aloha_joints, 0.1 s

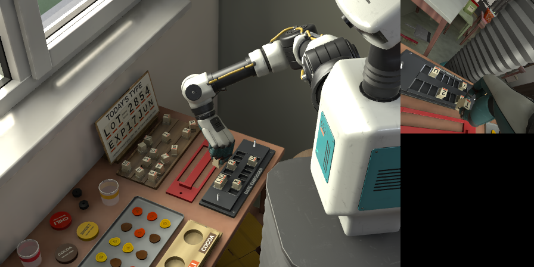R joints -22 64 94 95 -88 -136, 200 -457 87, 12 8 -99, -65 76 -2, 7, tips 15 30 124, 16 60 125, 6 45 63, -10 43 56, -22 42 51. Torso joints 411. Base. Camera 376 746 1275, -8 -74 -67, -99 11 -1
[-0.383, 1.112, 1.644, 1.652, -1.532, -2.375, 0.07, 0.015, 0.030, 0.124, 0.016, 0.060, 0.125, 0.006, 0.045, 0.063, -0.010, 0.043, 0.056, -0.022, 0.042, 0.051, 0.411, 0.000, 0.000, 0.000]

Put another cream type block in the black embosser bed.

[-0.333, 0.999, 1.644, 1.495, -1.713, -2.526, 0.00, 0.016, 0.043, 0.120, 0.018, 0.048, 0.121, 0.006, 0.045, 0.063, -0.010, 0.043, 0.055, -0.022, 0.042, 0.051, 0.411, 0.000, 0.000, 0.000]
